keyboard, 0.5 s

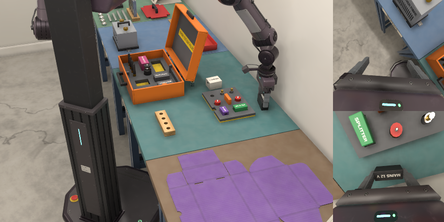R 381 984 1505, -1 100 0, -5 0 100, 77. L -473 847 1944, 14 94 31, 91 0 -42, 110. Base. Camera 1817, -2 57 82, 100 3 0

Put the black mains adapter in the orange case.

R> a4 r28 s1 q6 x10
